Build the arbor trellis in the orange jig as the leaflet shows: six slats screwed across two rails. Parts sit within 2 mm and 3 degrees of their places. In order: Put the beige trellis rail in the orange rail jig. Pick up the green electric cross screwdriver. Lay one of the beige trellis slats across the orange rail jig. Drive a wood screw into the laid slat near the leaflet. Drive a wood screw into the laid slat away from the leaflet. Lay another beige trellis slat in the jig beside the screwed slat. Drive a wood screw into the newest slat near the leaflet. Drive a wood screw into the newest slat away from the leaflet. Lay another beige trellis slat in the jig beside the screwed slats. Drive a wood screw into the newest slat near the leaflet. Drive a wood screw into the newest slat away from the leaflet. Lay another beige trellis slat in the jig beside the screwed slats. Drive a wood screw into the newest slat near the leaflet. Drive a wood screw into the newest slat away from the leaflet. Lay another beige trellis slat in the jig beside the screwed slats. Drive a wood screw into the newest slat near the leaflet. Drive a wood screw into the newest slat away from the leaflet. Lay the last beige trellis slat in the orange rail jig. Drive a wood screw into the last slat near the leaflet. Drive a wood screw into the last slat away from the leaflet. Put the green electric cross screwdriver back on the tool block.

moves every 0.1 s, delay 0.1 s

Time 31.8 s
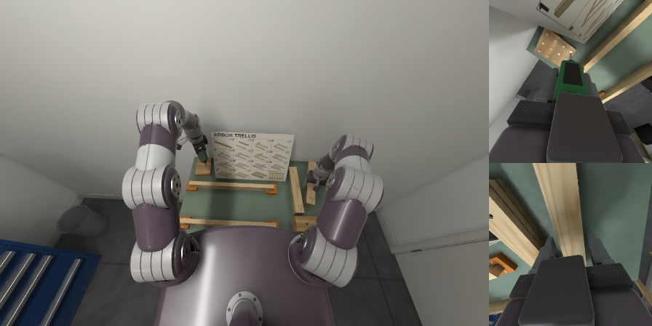C556 R594720356500600500597500475063e580599327 L444678380500600500547500412046e449573329

R500499499500500500460
R500499499500500500460
R500499499500500500460
R499499499500500500490
R499497499500500500490
R499488498500500500490
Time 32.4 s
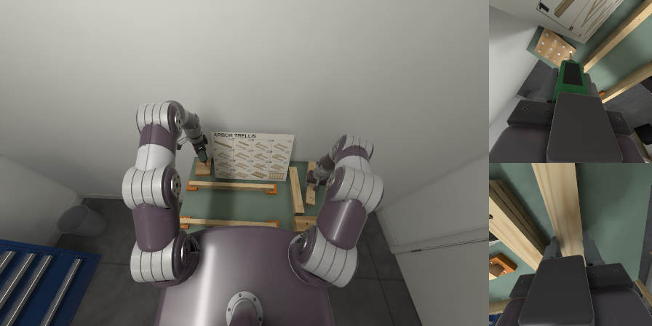C556 R594720356500600500597500475044e580600327 L444678380500600500547500412046e449573329

R499476497
R495468493
R488464486
R478464479
R469469474
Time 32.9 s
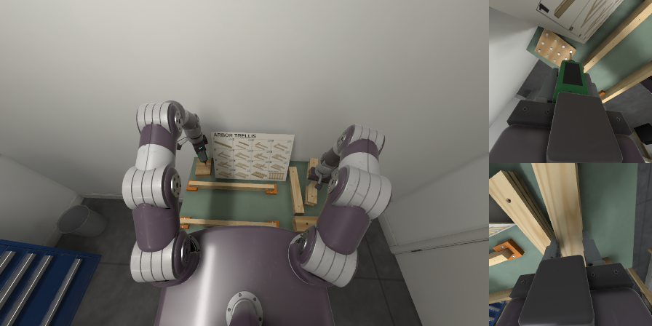C556 R591706352500600501597500475044e578587324 L444678380500600500547500412046e449573329

R461475473
R457480474
R454484476
R452488477
R450492479
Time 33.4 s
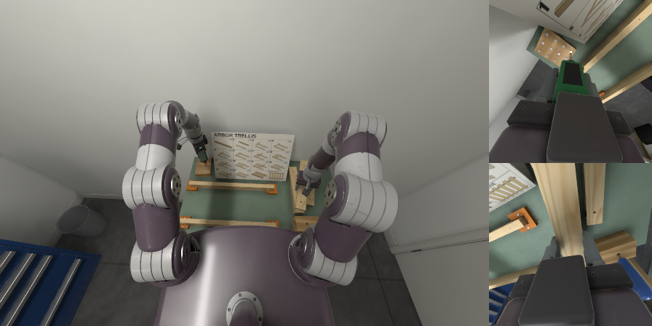C556 R570694339501600500597499475044e565571318 L444678381500600500547500412046e449573329

R449494481
R449496483500498501500
R448498484500496501500
R447500485499496501500
R447501487500496501500
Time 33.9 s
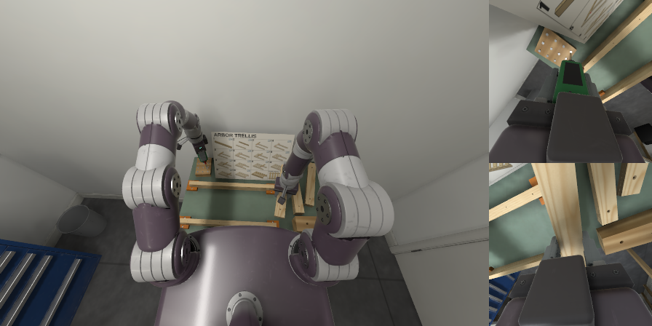C556 R543692330501600500598499478044e546566315 L444678381500600500547500412046e449573329

R447502488500496501500
R447503489500496501500
R446504490500496501500
R446505491500495501500
R446505492500496502500
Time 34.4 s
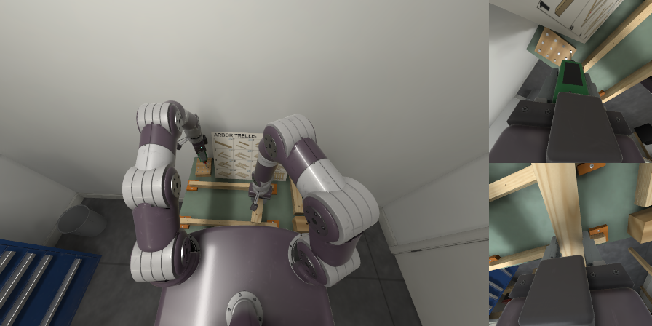C556 R516694325501600500599499485044e525568310 L444678381500600500547500412046e449573329

R447506493500496502500
R446507494500496501500
R446507496500496501500
R447507496500496501500
R447507497500496501500
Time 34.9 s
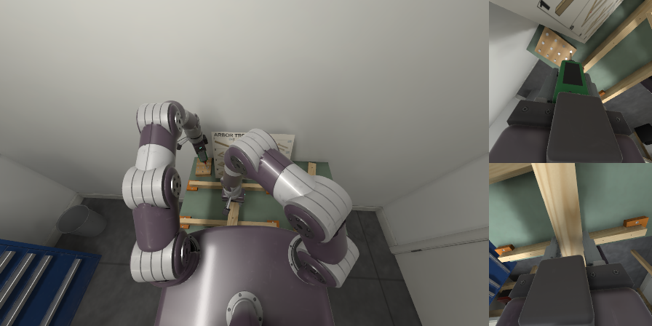C556 R488698322501600500600499492044e507574305 L444678381500600500547500412046e450573329

R447508498500497501500
R447508499
R447509500
R447509501
R448510502
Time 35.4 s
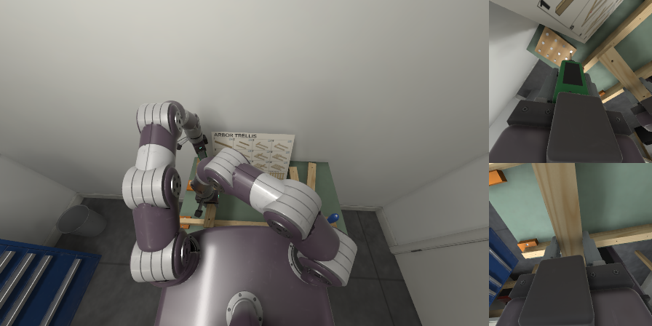C556 R460703322502600499600498495044e492586301 L444678381500600500547500412046e450573329

R448510503
R452511503
R459512503
R471514502
R482513501
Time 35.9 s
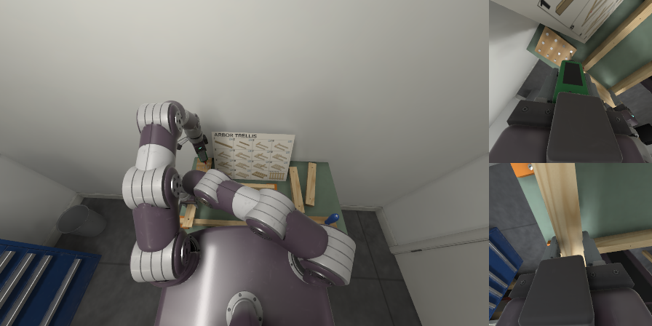C556 R435710324502600499600498495044e482605299 L445678381500600500547500412046e450573329

R492508500
hold
hold
hold
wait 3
R502498499
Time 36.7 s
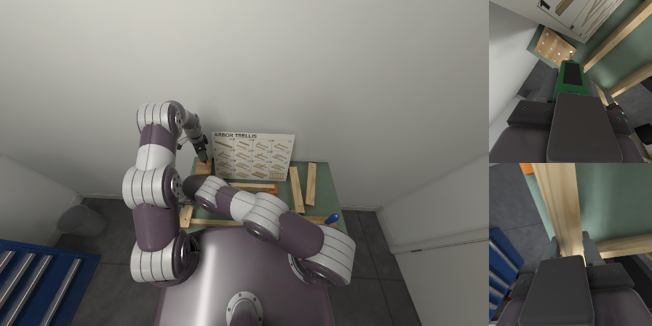C556 R432713325501600500600499496044e481613298 L445678381500600500547500412046e450573329

hold
hold
hold
R502503500500501501500
R503506500500502501500
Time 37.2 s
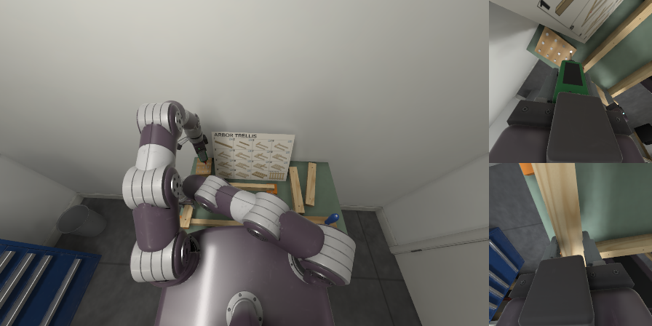C556 R432713325501600500600499495044e481613298 L445678381500600500547500412046e450573329

R503506500501500500500
R502504499501498500500
hold
hold
hold
R501499500500500500518
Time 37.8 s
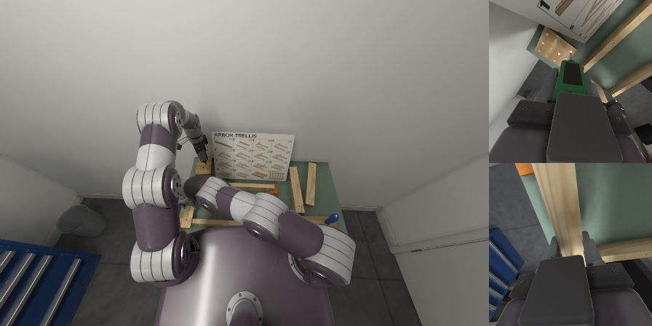C556 R432716325500600500600500496044e481615298 L445678381500600500547500412046e450573329

hold
R501499499
hold
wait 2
R501497499
R502488499 L501501498
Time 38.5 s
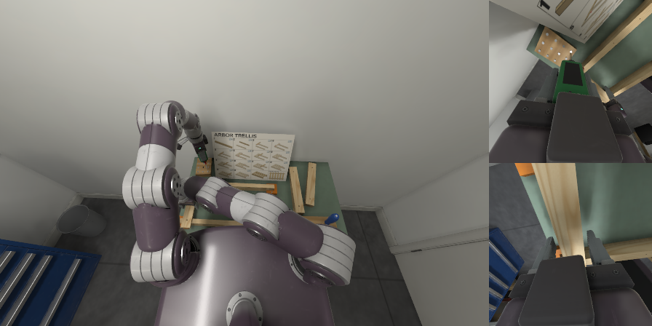C556 R432716325500600500600500496062e481616299 L445678381500600500547500412046e450573329

R506479499 L501505498
R520480502 L501505498
R536486504 L501504498
R548493505500499500500 L501503499
R554498506 L502503499
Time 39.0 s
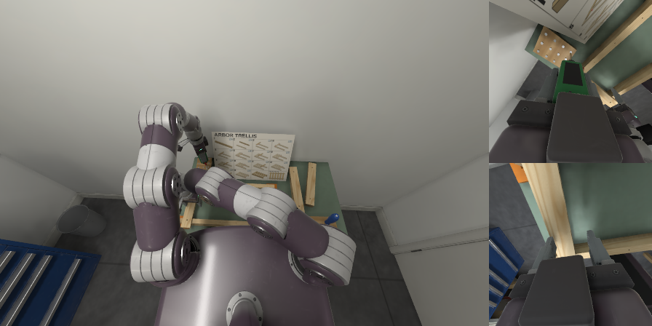C556 R440708326500600500600500496062e484602300 L445681380500600500547500412046e450575330

R557502507 L501503499
R557503507 L501504499
R556504506
R556504507
R556504508499499499500
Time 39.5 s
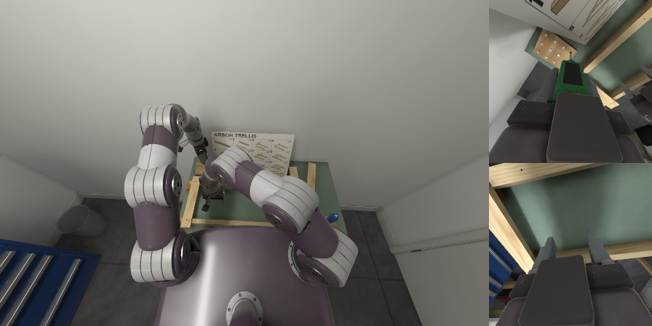C556 R469709331499600500600501497062e495591308 L444682381500600500547500411046e449576331

R556503508 L501501498
R557501507 L501493497
R558500506 L501483497
R557499505 L501473499
R557498505 L501470498
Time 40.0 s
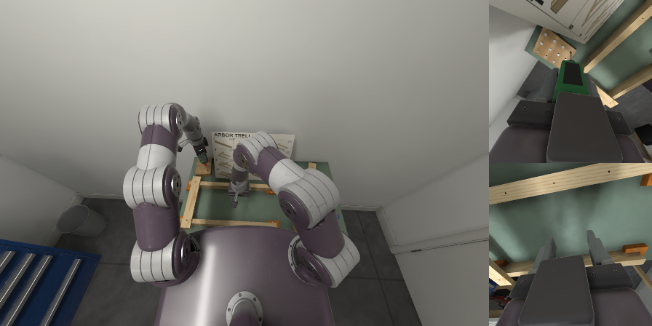C556 R498710334499600499600501498062e512586316 L444680380500600500547500412046e450574329

R556497506 L498472495500502500500
R557497507 L494475491499504501500
R557496507501499499500 L487480479499506501500
R557496506 L480483469500508500500
R557495505 L477488464500509500500
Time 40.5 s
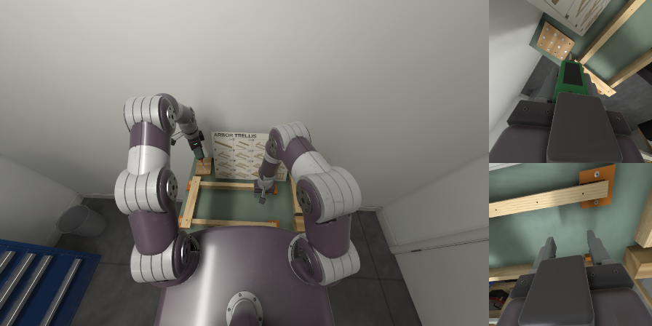C556 R527709338499600499600501498062e532583322 L441667376499600500542500409046e448564323

R557496505 L478495465499508501500
R557497506 L483501473499506501500
R556498507 L489505482499505501500
R554500507 L495504491
R548502506 L499500496
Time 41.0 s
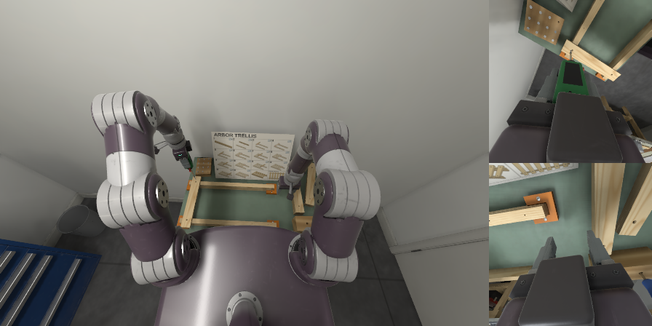C556 R556707343498600500600502499062e556582324 L431666361499600500529500404046e443557315

R536506503500500498500
R524508501
R512506500
hold
hold
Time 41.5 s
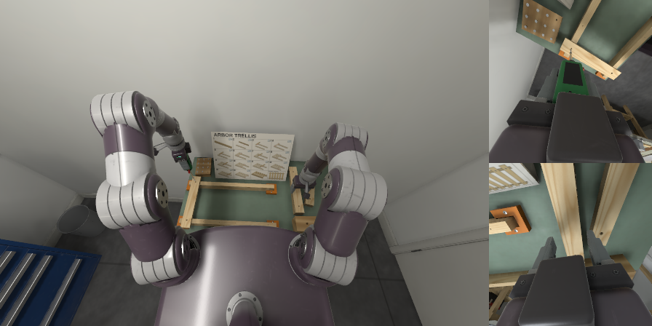C556 R572710345499600500600501499062e567585324 L431666360498600499529500404046e442557315

hold
hold
hold
hold
L501498499
hold
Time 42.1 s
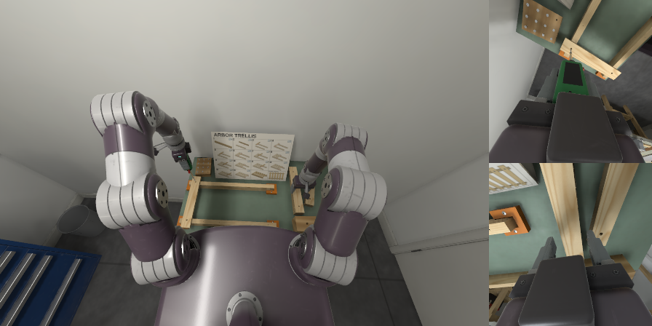C556 R573710345500600500600500499062e567586324 L431666360498600499529500404046e443557315

hold
hold
L500500498
L500502498
L500503499
L499504499
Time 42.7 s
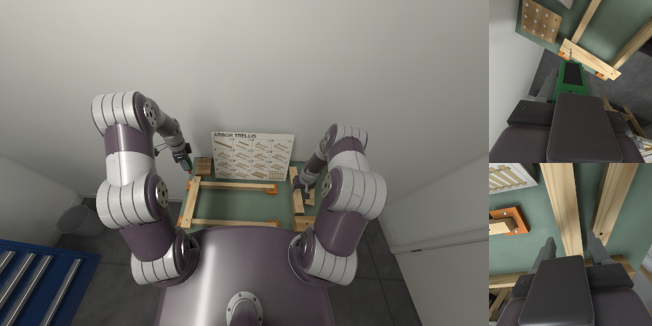C556 R573710345500600500600500499062e567586324 L431668360498600499529500404046e443557315

L500504499
L500504499
L500504499
L500504498
L500503499
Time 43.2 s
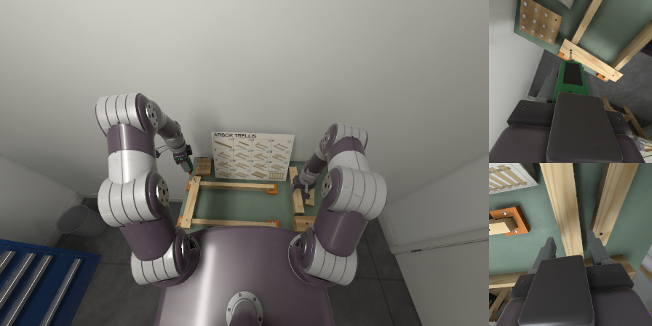C556 R573710345500600500600500499062e567586324 L431671360498600499529500404046e442559316

L500503499
hold
hold
hold
L500499498
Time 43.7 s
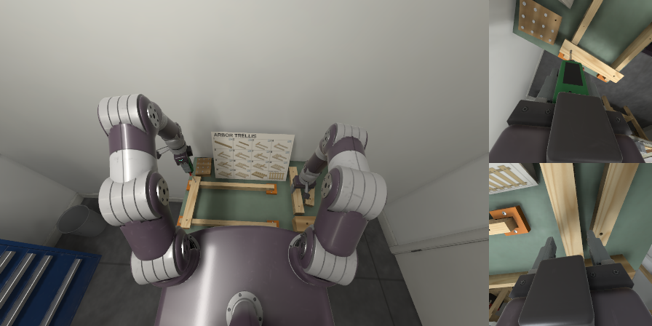C556 R573710345500600500600500499062e567586324 L431672360498600499529500404046e442560317

L500501498
L500503499
L500503499
L500505498
L500504498
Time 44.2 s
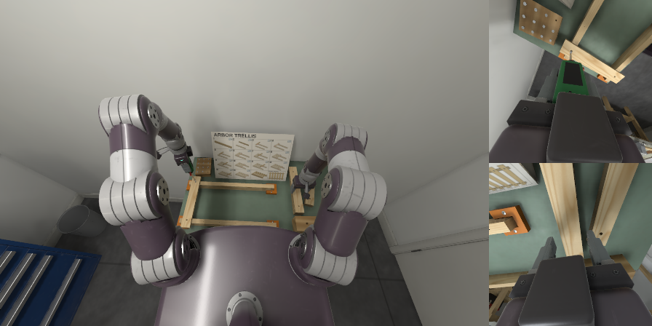C556 R572710345500600500600500499062e567586325 L431673361498600500529501404046e442561318

hold
hold
hold
hold
hold
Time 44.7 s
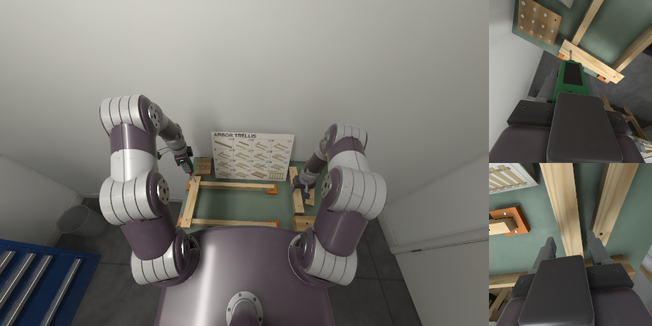C556 R572710345500600500600500499062e567586324 L431673361498600499529500404046e442561318

hold
L500502498
L500504498
L500507498
L499510498
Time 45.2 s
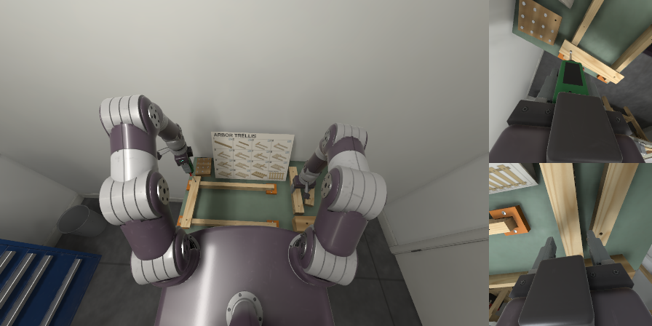C556 R572710345500600500600500499062e567586325 L431674361498600500529500404046e442561318

L499512498
hold
L499513498
L499514498
hold
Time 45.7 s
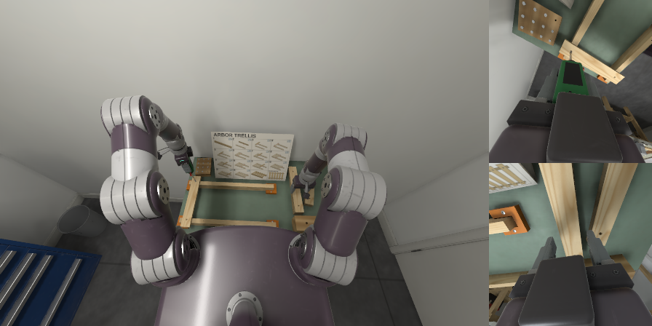C556 R572710346500600500600500499062e566586326 L430674362498600500529500404046e441562320

hold
L499513498500502499500
L499514498
hold
R499499501
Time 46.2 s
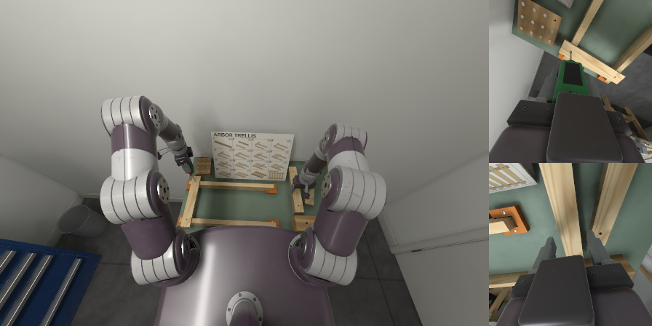C556 R572710346500600500600500499062e566586326 L430674362498600500528500404046e441562320

hold
L499514499
hold
L500513498500501500500
L500513498
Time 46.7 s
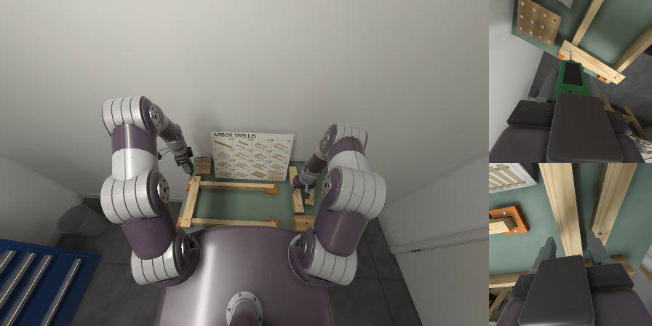C556 R572710346500600500600500499062e566586326 L430675362498600499528500404046e441563320

L499514498
hold
hold
hold
L499513498
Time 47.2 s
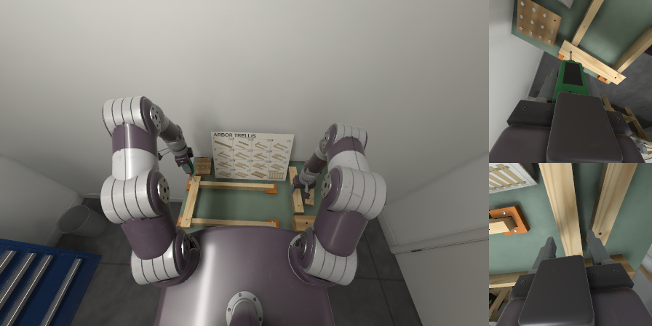C556 R572710346500600500600500499062e566586326 L430675362498600500528500404046e441563320

L499514498500502500500
hold
hold
hold
L499514499
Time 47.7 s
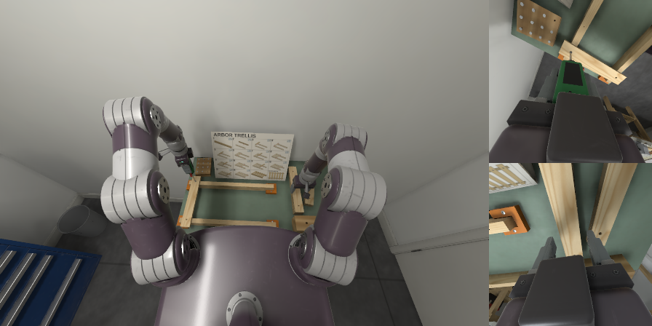C556 R572710346500600500600500499062e566586326 L430676362498600500527500404046e441563321

hold
hold
hold
L499514498
hold
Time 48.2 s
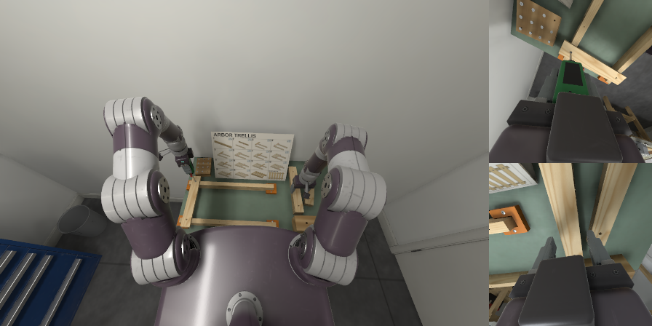C556 R572710346500600500600500499062e566586326 L430676362498600500528500404046e441564321

hold
hold
L499514499
hold
hold
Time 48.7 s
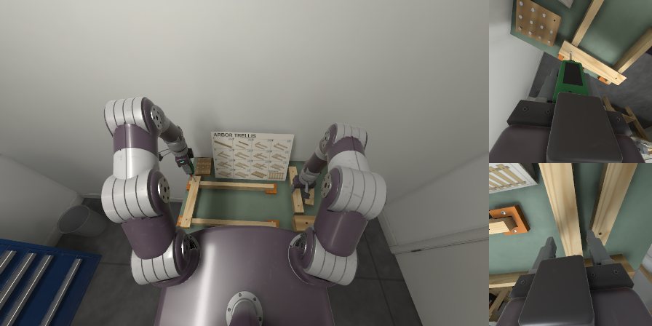C556 R572710346500600500600500499062e566586326 L430677362498600500528500404046e441564321

L499514498
hold
hold
L499514499499502499500
hold
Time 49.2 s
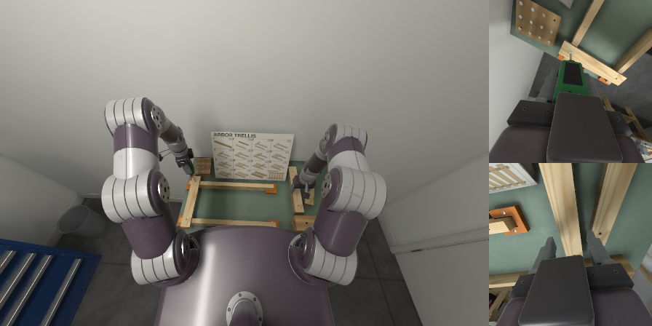C556 R572710346500600500600500499062e566586326 L430677362498600500528500404046e441564321

hold
L499514497500502500500
hold
hold
L499514498
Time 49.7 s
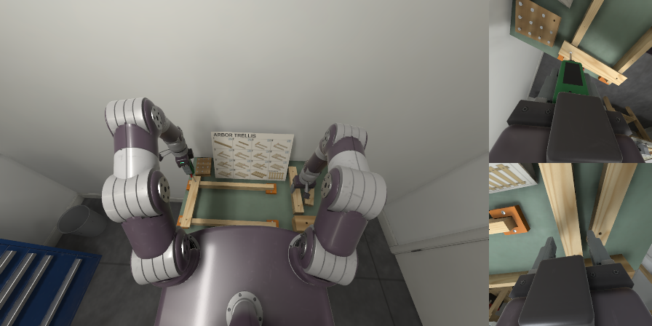C556 R572710346500600500600500499062e566586326 L430678362498600500527500404046e441564322

hold
hold
L499514498
hold
L499514498
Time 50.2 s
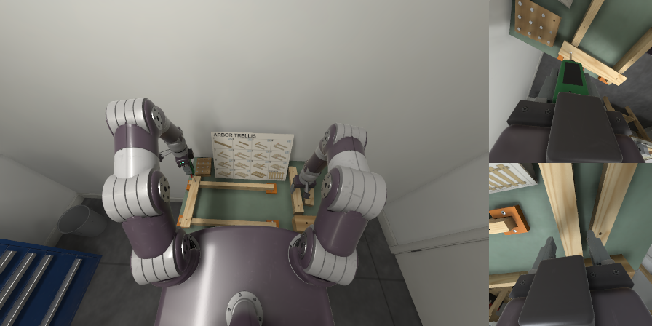C556 R572710346500600500600500499062e566586326 L430678362498600499527500404046e441565322

hold
L499514498
hold
L498500501500501500500
hold
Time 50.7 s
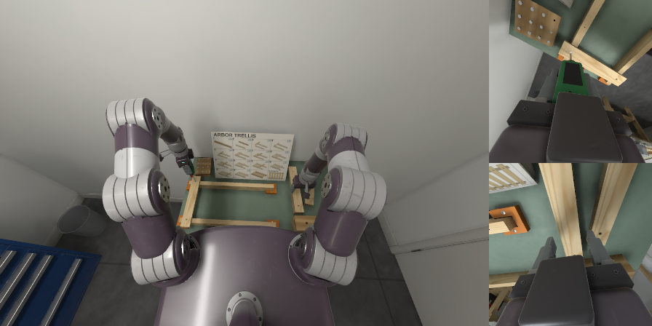C556 R572710346500600500600500499062e566586326 L430678362498600499528500404046e441565322

hold
hold
hold
L500491500
L500484504
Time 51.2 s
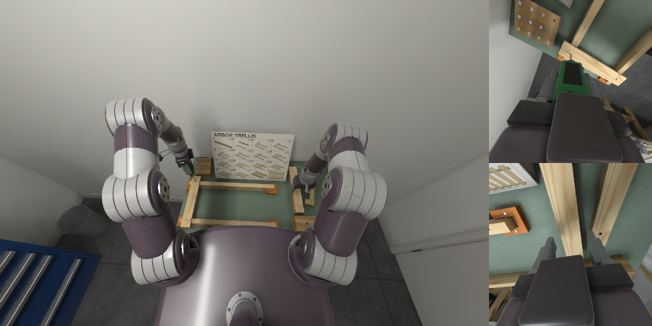C556 R572710345500600500600500499062e567585325 L431678361499600499528499404046e441565321

L503485516501500500500
L507490527
L511498535500499500500
L513505538501498500500
L511510530
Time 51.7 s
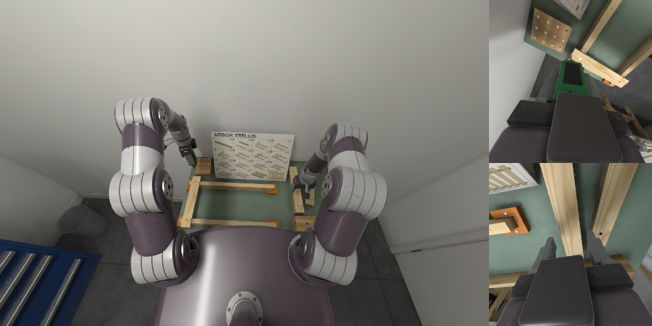C556 R573710345500600500600500499062e567585324 L434674374498600498529499404046e444566323

L506511517501499499500
L502507506
hold
hold
L500498499
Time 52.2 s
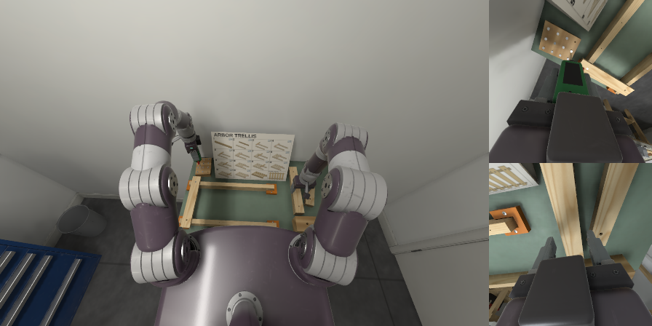C556 R573710345500600500600500499062e567585324 L436678380499600499530499405046e445574329

R500501499 L500499499
R500507499 L500504499
R500514499 L501508498
R500516499501500500500 L501507498
R500515499 L500505499
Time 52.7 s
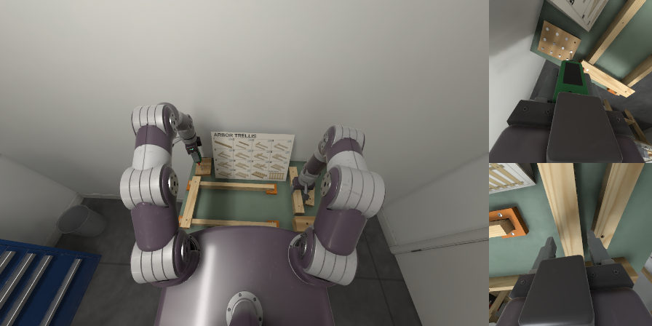C556 R573714345500600500600500499062e567588325 L436680380499600499530499405046e445575329

R500512499 L500504498
R500509498500500500460 L500504498
R500504499500500500460 L500504498
R500501499500500500460 L499506498
R500500499500500500490
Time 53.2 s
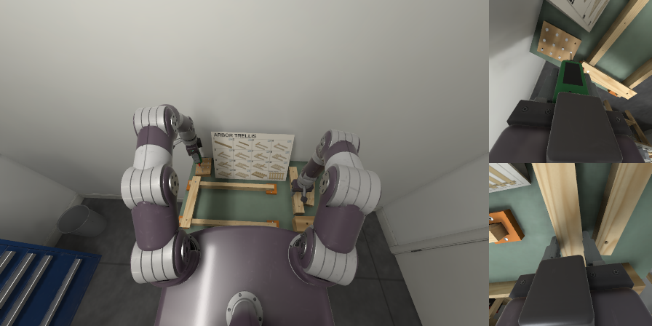C556 R572719345500600500600500499044e568594327 L436682381499600500530500405046e445577330

R500500500500500500490
R500500500500500500490
R500499500 L500502498
R499493500 L501493498
R499486499 L501483498
